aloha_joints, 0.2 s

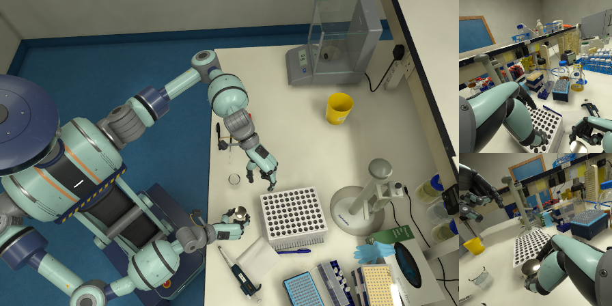R joints 68 -2 -85 81 -135 33 -90, 479 317 1000, -31 74 -60, 92 38 0, 18, tips 18 24 124, 16 70 125, 6 45 62, -10 43 56. L joints 119 92 -104 121 -102 60 -127, 493 404 1145, 18 -30 -94, -96 -26 -10, 32, tips 15 -14 124, 15 -80 125, 6 -44 74, -10 -40 66. Torso joints 448. Camera 759 98 2094, -39 29 -88, 70 71 -7
[2.074, 1.612, -1.809, 2.112, -1.783, 1.050, -2.212, 0.34, 0.015, -0.014, 0.124, 0.015, -0.080, 0.125, 0.006, -0.044, 0.074, -0.010, -0.040, 0.066, 1.184, -0.043, -1.485, 1.413, -2.348, 0.574, -1.576, 0.19, 0.018, 0.024, 0.124, 0.016, 0.070, 0.125, 0.006, 0.045, 0.062, -0.010, 0.043, 0.056, 0.448]

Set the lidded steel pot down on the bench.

[2.078, 1.655, -1.781, 2.082, -1.742, 1.060, -2.299, 0.34, 0.015, -0.014, 0.124, 0.015, -0.080, 0.125, 0.006, -0.043, 0.074, -0.010, -0.040, 0.067, 1.139, -0.096, -1.518, 1.342, -2.360, 0.519, -1.610, 0.04, 0.018, 0.050, 0.116, 0.019, 0.044, 0.116, 0.006, 0.045, 0.062, -0.010, 0.043, 0.056, 0.448]
